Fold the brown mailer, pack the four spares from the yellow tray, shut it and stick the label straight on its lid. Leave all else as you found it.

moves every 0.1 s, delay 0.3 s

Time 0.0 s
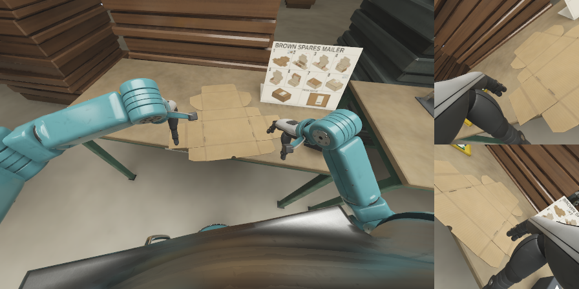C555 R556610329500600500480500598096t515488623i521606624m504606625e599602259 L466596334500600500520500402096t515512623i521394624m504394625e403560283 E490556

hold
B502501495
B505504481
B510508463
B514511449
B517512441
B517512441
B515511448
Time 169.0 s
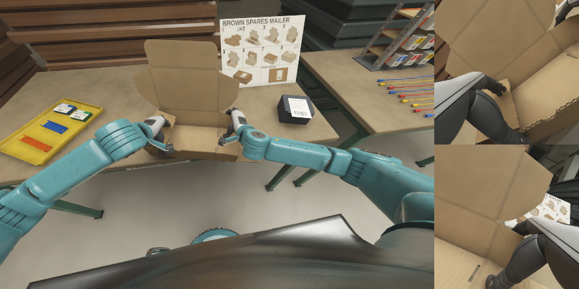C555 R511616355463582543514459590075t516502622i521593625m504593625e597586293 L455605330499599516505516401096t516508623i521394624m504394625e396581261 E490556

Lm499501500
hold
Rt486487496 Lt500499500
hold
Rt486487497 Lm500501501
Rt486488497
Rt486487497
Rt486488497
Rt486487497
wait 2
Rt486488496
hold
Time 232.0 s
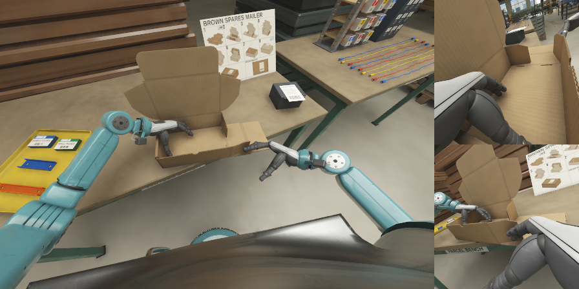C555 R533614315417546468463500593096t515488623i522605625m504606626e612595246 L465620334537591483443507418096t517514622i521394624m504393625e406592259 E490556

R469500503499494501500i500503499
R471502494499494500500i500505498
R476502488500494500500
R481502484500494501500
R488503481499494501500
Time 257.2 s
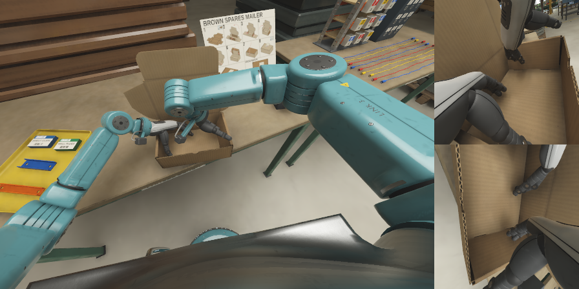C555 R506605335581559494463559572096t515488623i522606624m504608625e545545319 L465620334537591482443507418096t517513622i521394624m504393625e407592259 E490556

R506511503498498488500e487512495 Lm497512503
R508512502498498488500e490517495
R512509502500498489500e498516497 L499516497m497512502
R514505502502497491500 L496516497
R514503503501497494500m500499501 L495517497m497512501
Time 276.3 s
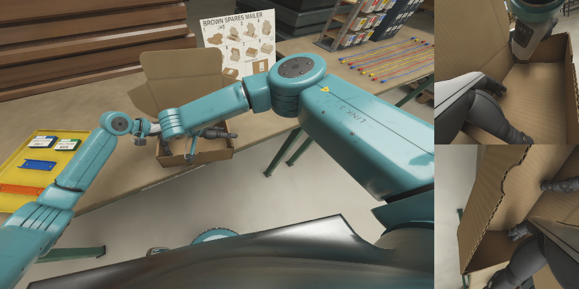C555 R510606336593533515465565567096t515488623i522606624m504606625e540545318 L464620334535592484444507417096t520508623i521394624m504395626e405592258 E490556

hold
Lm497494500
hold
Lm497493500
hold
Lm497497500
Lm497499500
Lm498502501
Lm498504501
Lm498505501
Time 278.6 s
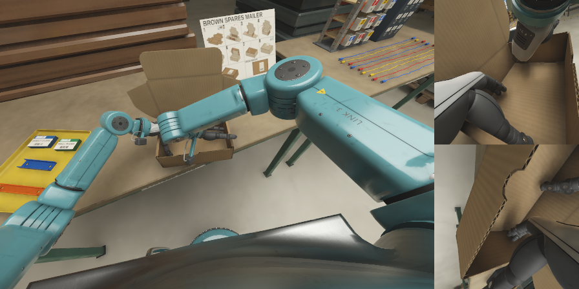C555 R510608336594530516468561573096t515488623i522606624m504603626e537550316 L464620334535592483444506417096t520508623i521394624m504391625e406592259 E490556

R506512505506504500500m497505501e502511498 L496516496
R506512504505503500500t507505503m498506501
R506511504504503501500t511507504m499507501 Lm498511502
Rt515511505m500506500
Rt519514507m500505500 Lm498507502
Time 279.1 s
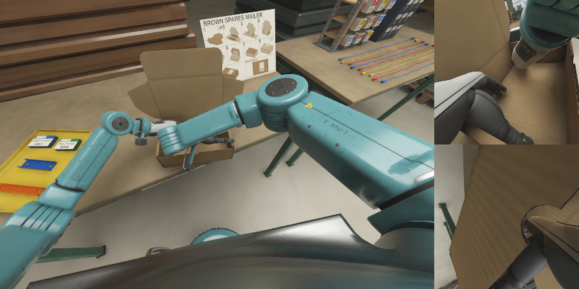C555 R509611337594529519469548582096t506482620i522606624m502601626e536554315 L464620334535592484444507417096t520508623i521394624m504395625e406592259 E490556

Rt521516507 Lm498505502
Rt523517507m501502500 Lm498504502
Rt525519508 Lm498503502
Rt527520507m501500500 L496517497m498501502
R505509502t528522507m500499500
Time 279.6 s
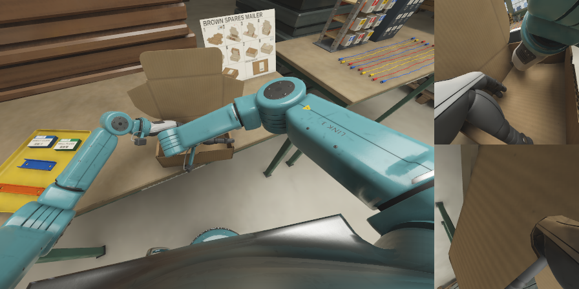C555 R509612338594529518470547583096t504480619i522606624m503608626e536555315 L464619334536592484444507418096t519509623i521394624m504399625e406592259 E490556

Rt529524507m500498500 Lm497499502
Rt530525507 Lm497498502
Rt531526507m500496501 Lm497497502
Rt532527506 Lm497496501
Rt531529507m499495501 Lm497495501
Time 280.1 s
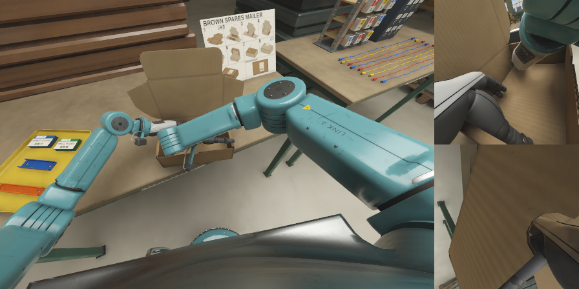C555 R510611338594528517471548583096t507482620i522606624m504610625e536555315 L465619334536592484444508417096t519509623i521394624m504399626e406592259 E490556

Rt532530506m499494501 Lm497493500
Rt532532506m498493501 Lm497492500
Rt532533506m498492501 Lm497491500
Rt533532505m498491502 Lm497490500
hold
Rt534531504m499491502 Lm497490499
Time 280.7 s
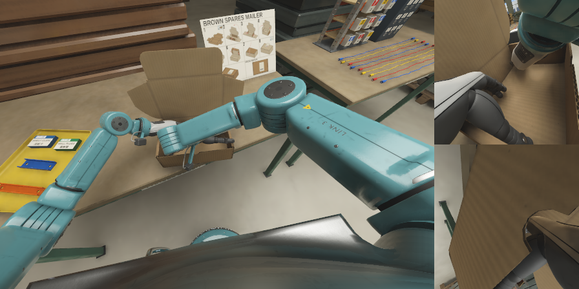C555 R510611338595528516471549582096t510483620i522606624m505610624e536554315 L464619334536592484444507418096t519508623i521394624m504399626e406592259 E490556

Rt535531504
Rm498491502
hold
Rt535532504
Rt535533504 Lm497499500
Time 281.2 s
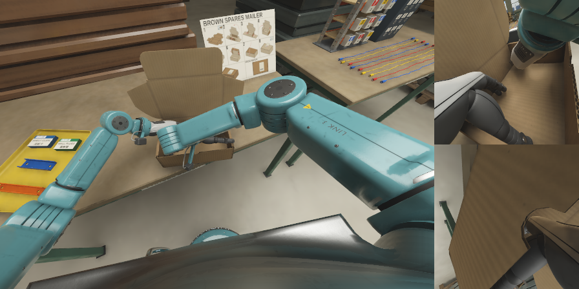C555 R509611338594528517470550582096t511483621i522606624m505607625e536554315 L464620334535592482443506418096t519507623i521394624m504389625e406592259 E490556

Lm497501501
Lm497503501
Lm497504501
Lm498505501
Rt534532504 Lm498506501
Lm498507501
Lm498508501
Lm498509502
Lm498510502
Lm498511502
Lm498512502
Lm499513502
Lm499513503
Rm498493501 Lm499513503
hold
Lm499513502
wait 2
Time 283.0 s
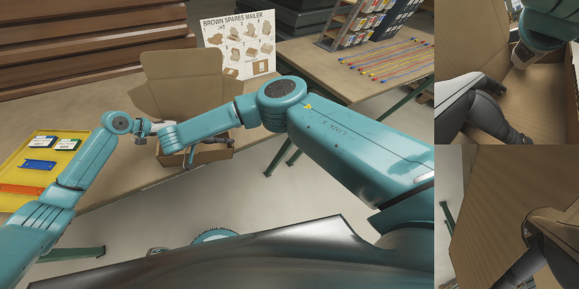C555 R509611338594528517470550581096t511483621i522606624m504606625e536554315 L465619334536592483444507417096t519509622i521394624m504393625e406592259 E490556

Lm499513502
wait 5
Rm497493502 Lm499510502
hold
Lm499509502
hold
Rm498493501
Lm498508502
hold
hold
Lm498507502
hold
hold
Lm498506502
hold
hold
hold
Lm498505502
hold
hold
Lm498504501
hold
hold
Lm498503501
hold
hold
hold
hold
Lm499503501
hold
Lm499502501
Lm498502502
Rm499494501
hold
hold
Lm498501501
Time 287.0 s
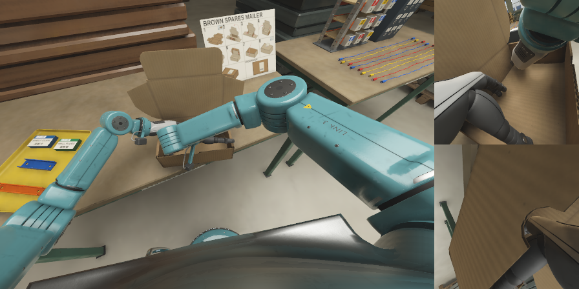C555 R509611338594528517470550581096t511483621i522606624m504606625e536554315 L465619334536592484444507417096t519508623i521394624m504395626e406592259 E490556

hold
hold
Lm498500501
Rm498493501
hold
hold
hold
hold
Lm498499501
hold
hold
hold
hold
Rm497493502 Lm498498501
hold
hold
hold
Rm498493501
hold
hold
Lm497497500
hold
hold
hold
hold
hold
Lm498497501
hold
hold
hold
hold
Lm498496501
hold
hold
hold
hold
hold
Lm498495500
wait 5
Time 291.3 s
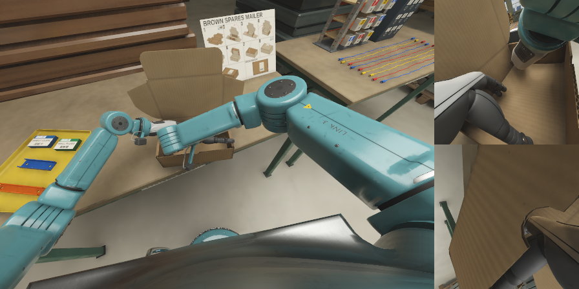C555 R509611338594528517470550581096t511483621i522606624m504606625e536554315 L464619334535592483444506418096t519508623i521394624m504393625e406592259 E490556

Lm498501500
hold
Lm498504501
Lm498505501
Lm498506501
Lm498507501
Lm498508502
Lm498509502
Lm498510502
Lm498511502
Lm498512503
Rm499493501 Lm499512503
Lm499513503
Lm499513502
Lm499514502
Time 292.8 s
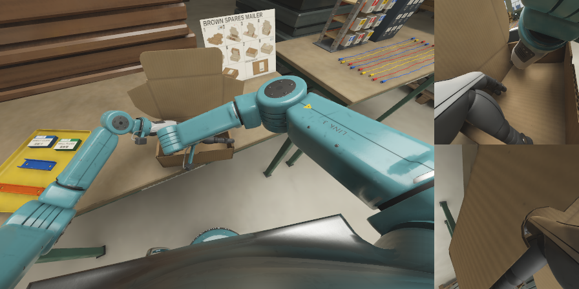C555 R509611338594528517470550581096t511483621i522606624m504606625e536554315 L465620334535592483444506418096t519508623i521394624m504390625e406592259 E490556

Lm499514502
Lm499514502
hold
Rm498493502 Lm499514502
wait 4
Lm498512502
hold
hold
Lm498510502
R504508501502501504500
R502501497499499507500m498494501 L496517497
R500498495495498507500t533531503e511488506 L497517497m498509502
R500499496493498504500e505484504 L498517497
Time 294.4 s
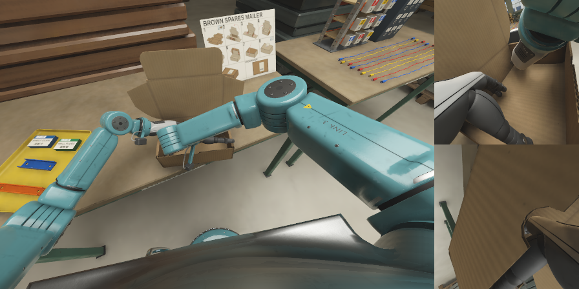C555 R509610337594529517470551581096t513484621i522606624m504606626e537554315 L465619334536592483444507418096t519509622i521394624m504395625e406592259 E490556

R500500497492499500500t525523501e501488502 L499517497m498508502
R500500496491499498500t521519500m500501500
R499496497493500499500t519514499m500501499e499492501 Lm498507502
R498487498t514509498m501501499e499486501 Lm498506502
R496485499500501501500t509503498m501501499e500487501 Lm498505502
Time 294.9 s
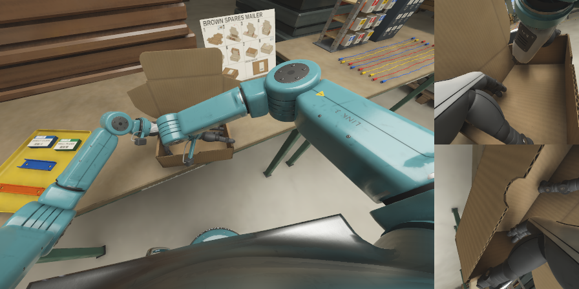C555 R510606335593533515466563570089t529500626i522606624m502602626e539547317 L465619334536592484444507418096t519510622i521394624m504396626e406592259 E490556

Rt501496499m501502500
Rt485483500m501503500 Lm498504501
R499501500t481482499 Lm498503501
Rt482486498
Rt486493498 Lm498502501
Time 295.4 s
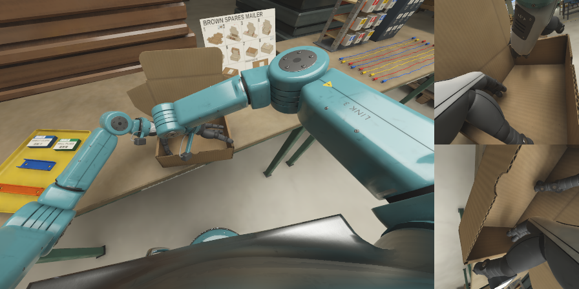C555 R509601334593533514467565568088t538502625i522606624m504605625e539542317 L465619334537592484444508418096t519510622i521394624m504397626e406592258 E490556

Rt491497499
Lt492497500m498501501
hold
Lm498500501
hold
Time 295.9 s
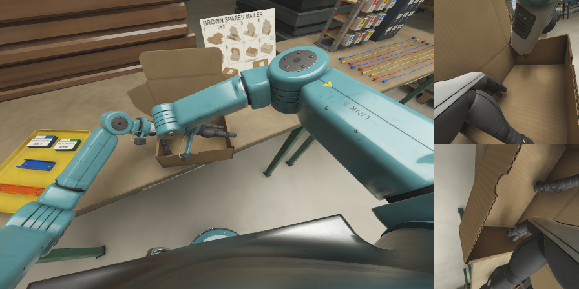C555 R509601334593533514467565568096t516488623i522606624m504606625e539542317 L465619334536592483444507418096t519510622i521394624m504396625e406592258 E490556

Lm497499501
hold
Lm497498501
hold
Lm498497501
hold
Lt492497500m498496501
hold
Lm497495501
hold
Lm497494500
hold
Lm498493500
Lt492497500
hold
Lt491497500
hold
Lm498501500
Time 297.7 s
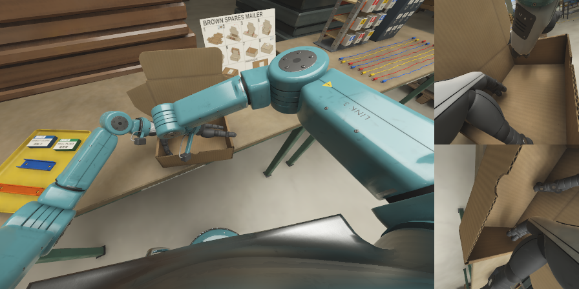C555 R509601334593533514467565568096t516488623i522606624m504606625e539542317 L465619334536592483444507418096t519509622i521394624m504390625e406592259 E490556

Lm498503500
Lm498504500
Lm498505501
Lm498506501
Lm498507502
Lm498509502
Lm498510502
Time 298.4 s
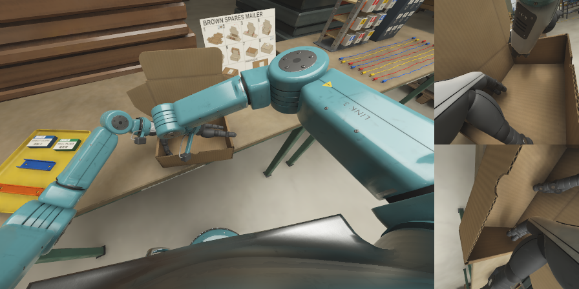C555 R509601334593533514467565568096t516488623i522606624m504606625e539542317 L465619334536592482443506418096t519509622i521394624m504388624e406592259 E490556

hold
Lm498511503
Lm498512503
Lm498513503
Lm498514503
Lt490497500m499515503
Lm499516502
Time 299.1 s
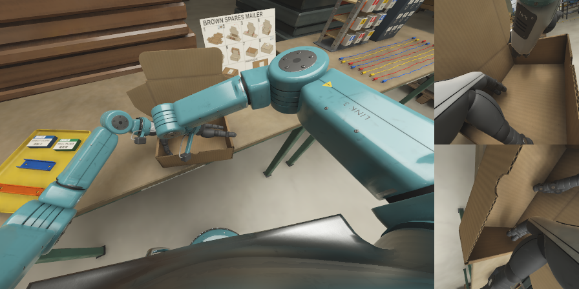C555 R509601334593533514467565568096t516488623i522606624m504606625e539542317 L465619334536591482443506418096t519510622i521394624m504390625e406592259 E490556

L498516496m499516502
Lt490496500
Lm498515502
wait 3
Lm498512502
hold
hold
Lt489496500m498509503
hold
Lm498508503
hold
Lm498507502
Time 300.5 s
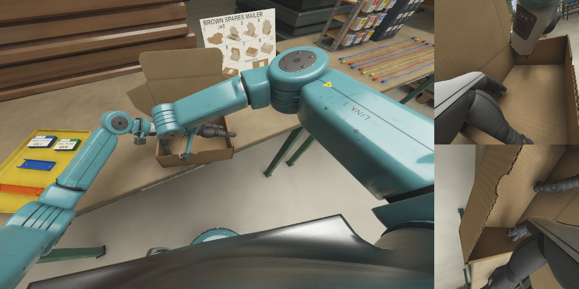C555 R509601334593533514467565568096t516488623i522606624m504606625e539542317 L465619334537591483444508418096t519511622i521394624m504396625e406592258 E490556

Lm498506501
hold
Lm498505501
Lm498505501
Lm498504501
Lt489496500
Lm498503501
hold
Lm498502502
hold
hold
Lm498501501
hold
Lm498500501
Lt489496500
Lm498499501
hold
Lm498498501
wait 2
Lm498497500
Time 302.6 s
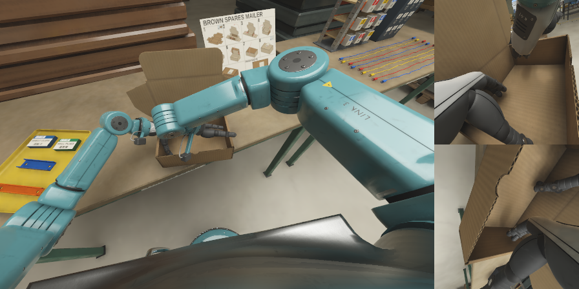C555 R509601334593533514467565568096t516488623i522606624m504606625e539542317 L465619334537591483444507417096t519510623i521394624m504395625e406592258 E490556

hold
hold
Lm498497500
Lm498496501
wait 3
Lm498495500
hold
Lm498494500
hold
hold
Lm498499500
hold
Lm498502500
Lm498503501
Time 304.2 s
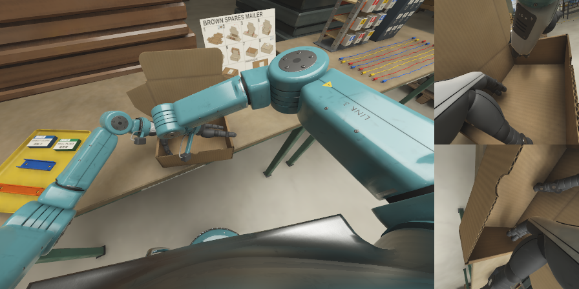C555 R509601334593533514467565568096t516488623i522606624m504606625e539542317 L465619334536591482444506417096t519509623i521394624m504389625e406592259 E490556

Lm498504501
Lm499505501
Lm499506502
Lm499507502
Lm498508502
hold
Lm498509502
Lm499510502
Lm499511502
hold
Lm499512502
Lm499513502
hold
Lm498513503
Lm498514503
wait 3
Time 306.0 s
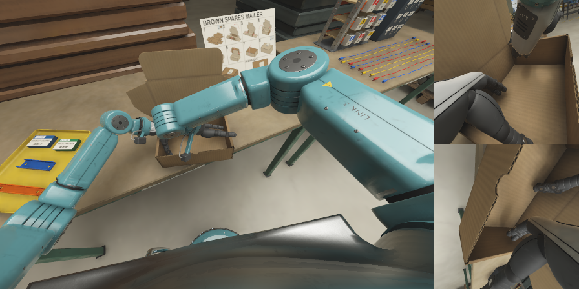C555 R509601334593533514467565568096t516488623i522606624m504606625e539542317 L465619334537591482444506418096t519510622i521394624m504392625e406592259 E490556

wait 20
Lm498510502
hold
hold
hold
hold
hold
hold
hold
hold
hold
hold
hold
hold
hold
hold
hold
Lm498510501
hold
hold
hold
hold
Lm498510502
hold
hold
hold
hold
hold
hold
hold
hold
hold
Lm498510503
hold
hold
hold
Lm499509502
hold
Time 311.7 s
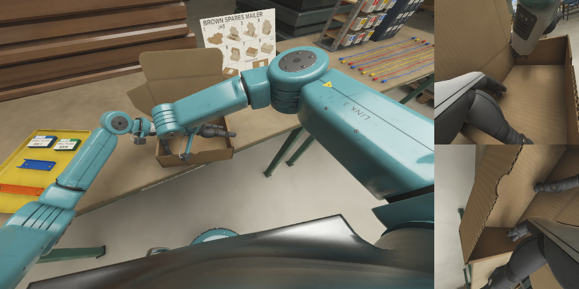C555 R509601334593533514467565568096t516488623i522606624m504606625e539542317 L465619334537591483444507417096t519510622i521394624m504394626e406592259 E490556

hold
Lm498509501
hold
hold
hold
hold
Lm498509501
hold
hold
hold
hold
Lm498509502
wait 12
Lt488496500m498509503
hold
hold
hold
hold
Lm498508501
hold
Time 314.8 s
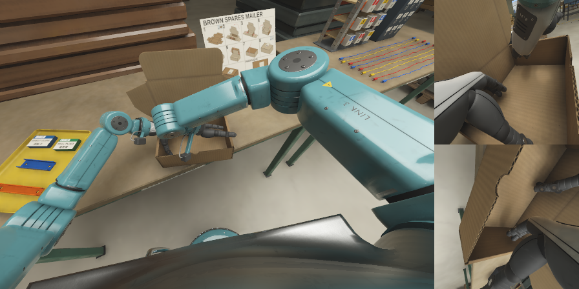C555 R509601334593533514467565568096t516488623i522606624m504606625e539542317 L465619334537591483444507417096t519510623i521394624m504394625e406592258 E490556

hold
hold
Lt489496500m499508501
hold
Lm499507501
hold
hold
hold
Lm498508502
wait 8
Lm498507502
hold
hold
hold
hold
Lm498507501
hold
hold
hold
hold
hold
hold
R497502507500505503500 L498506496
R496504512500511507500 L498497496499500502500
R496505514500514508500 L496493498501496505500
R497504513500515508500 L496492499503491509500t498500500m499505501
R497503512501514509500 L496493500504489511500t505504501m501496500
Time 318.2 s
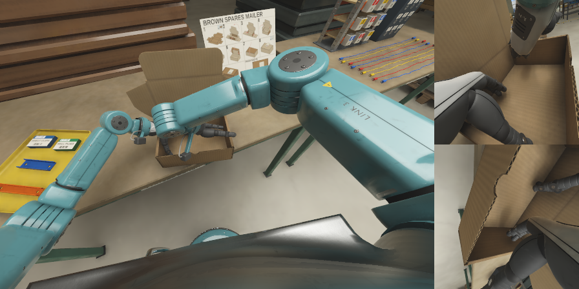C555 R508601335593536509468564570096t516488623i522606624m504606625e539543317 L465619333536591482444506418096t514508623i521394624m503394625e406591258 E490556

R498504512501513508500 L496496501504489511500t507505500m502494499
R499503508500508505500 L496499501504489512500m502494499
L496499501503489512500t503502500
R500501500 L496499501503489512500
L496499501504490511500
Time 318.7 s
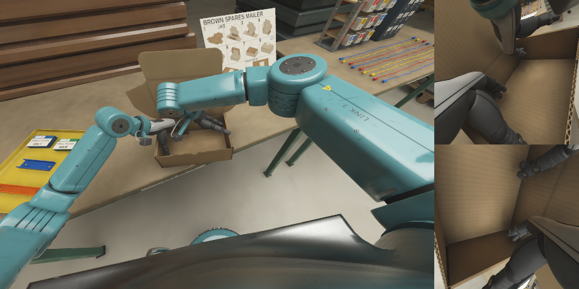C555 R507604340586549486478560577096t516488623i522606624m504606625e539545317 L462616333521597491458501409096t513511623i521394624m504396626e404591257 E490556

L497499501503494507500
hold
hold
hold
hold
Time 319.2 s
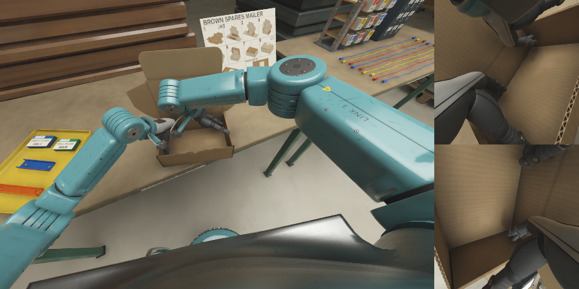C555 R507604341585550486478560577096t516488623i522606624m504606625e539545317 L459615334505600499472500404096t515512623i521394624m504394626e406591259 E490556

hold
R501500499
hold
hold
R500500500
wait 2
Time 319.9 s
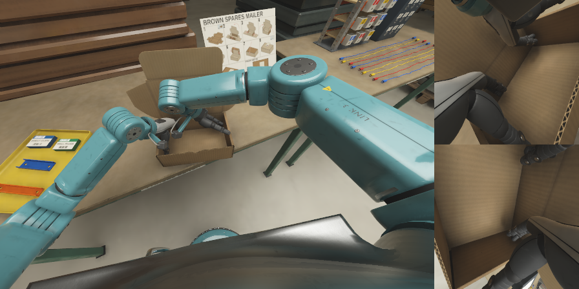C555 R507604340585550486478560577096t516488623i522606624m504606625e540545317 L459615334505600499472500404096t515512623i521394624m504394626e406591259 E490556

B501500501
B502500503
B504500505
B505500507
B507500508
B508500509
B509500511
B509501512
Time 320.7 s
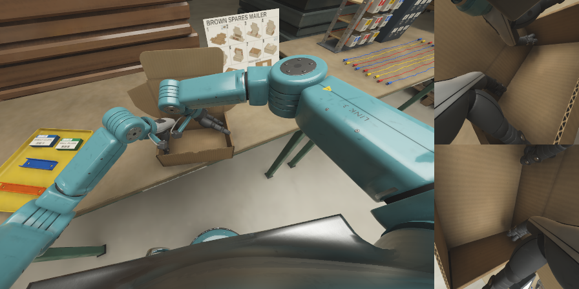C555 R507604340585550486478560577096t516488623i522606624m504606625e540545317 L459615334505600499472500404096t516512623i521394624m504394626e406591259 E490556

B509501512
B510500512
R500500500 B510500512
B510500512
B509500511
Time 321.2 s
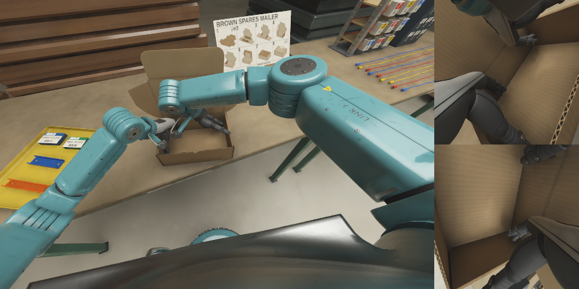C555 R507604340585550486478560577096t516488623i522606624m504606625e540545317 L460615334505600499472500404096t516512623i521394624m504394626e406591259 E490556

B508500510
B507501509
B506501507
B504500506
B503500504
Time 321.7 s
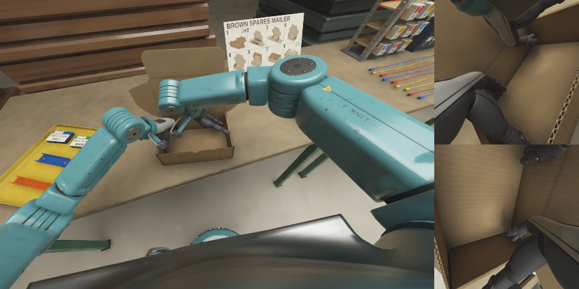C555 R507604340585550486478560577096t516488623i522606624m504606625e539545317 L459616334505600499472500404096t516512623i521394624m504394626e406591259 E490556

hold
B501500501
B501500502
B503500504
B505500506
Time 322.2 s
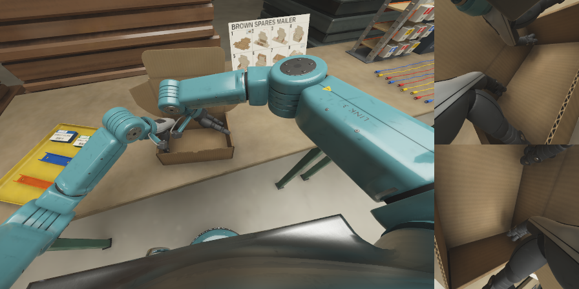C555 R507604340585550486478560577096t516488623i522606624m504606625e540545317 L459616334505600499472500404096t516512623i521394624m504394626e406591259 E490556

B507500508
B508500510
B509500511
B509500511
B509500512
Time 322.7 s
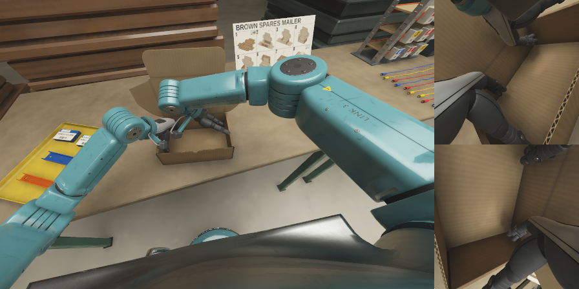C555 R507604340585550486478560577096t516488623i522606624m504606625e540545317 L459616334505600499472500404096t516512623i521394624m504394626e406591259 E490556

B510501513
B510501512
B510500511
B509500511
B508500510
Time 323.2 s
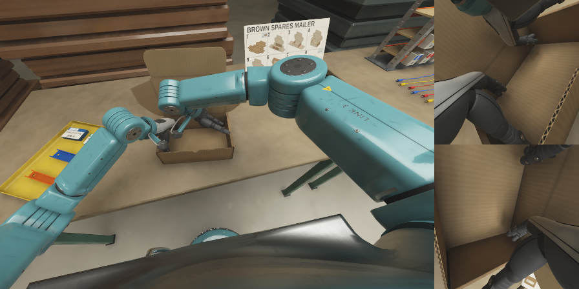C555 R507604340585550486478560577096t516488623i522606624m504606625e540545317 L460616334505600499472500404096t516512623i521394624m504394626e406591259 E490556

B506500509
B505500507
B504500505
hold
B501500501
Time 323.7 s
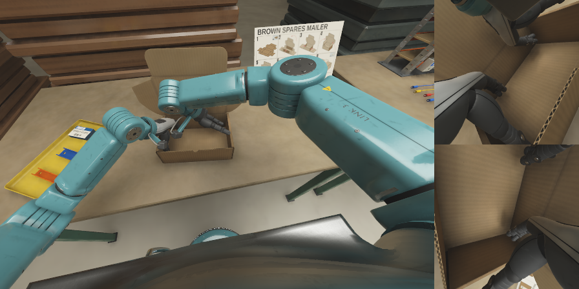C555 R507604340585550486478560577096t516488623i522606624m504606625e540545317 L459616334505600499472500404096t516512623i521394624m504394626e406591259 E490556

B502500502
B504500505
B506501508
B508501510
B509500511
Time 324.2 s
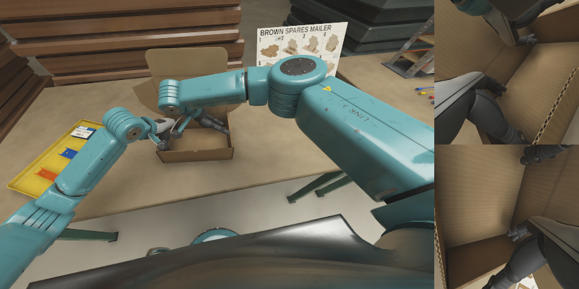C555 R507604340585550486478560577096t516488623i522606624m504606625e539545317 L459616334505600499472500404096t516512623i521394624m504394626e406591259 E490556

B509500511
B508500510
B506500507
B503500504
hold
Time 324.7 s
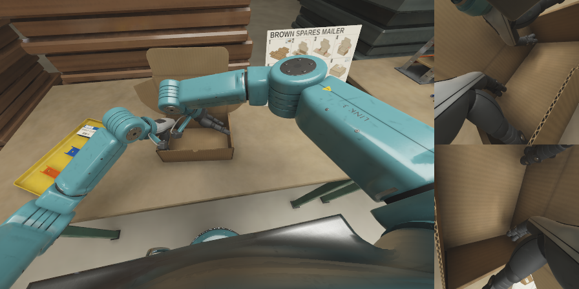C555 R507604340585550486478560577096t516488623i522606624m504606625e540545317 L459616334505600499472500404096t516512623i521394624m504394626e406591258 E490556

hold
hold
hold
E501499
E517491
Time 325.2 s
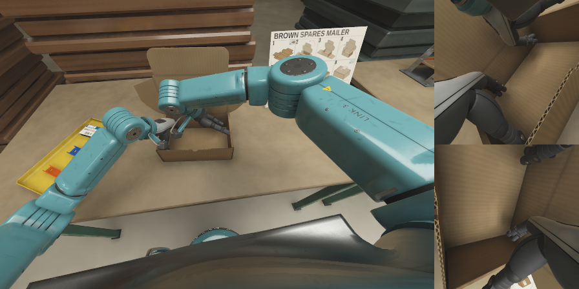C555 R507604340585550486478560577096t516488623i522606624m504606625e540545317 L459616334505600499472500404096t516512623i521394624m504394626e406591259 E490556

E545475
E578457
E601444
E606441
E591449
E559467
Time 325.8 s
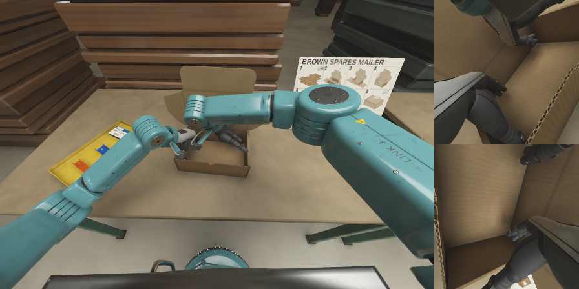C546 R536607333578550463500560580096t516488623i522606624m504606625e561548302 L488618340504600497447500415096t516512623i521394624m504394626e416594282 E505547

hold
hold
hold
hold
hold
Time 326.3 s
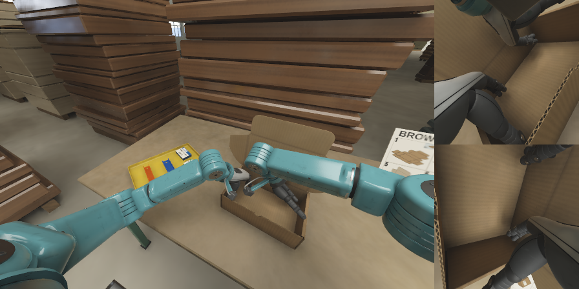C536 R566610316562550440525560576096t516488623i522606624m504606625e580551278 L523621338503600496423500436096t516512623i521394624m504394626e436597306 E524537

hold
R496481495503500502500t499502501i499498501m500498500e507478499
R493463489505499504500t499504501i499495501m500495500e515459496 L501498500t500498501i500507502m500502500
R497463486509498507500e525461490 L505490501t500492501i500513501m500508499
R503474485512498510500t500505501i500495501m500495500e535475483 L509480503t500489501i500515501m500511500
R507480486514498512500t500505501i500498501m500499500 L509466504t499488501i500511500m500512500
R508481487514498512500t500511502i500494501m500498500 L505456503t499488500i500510500m500513500
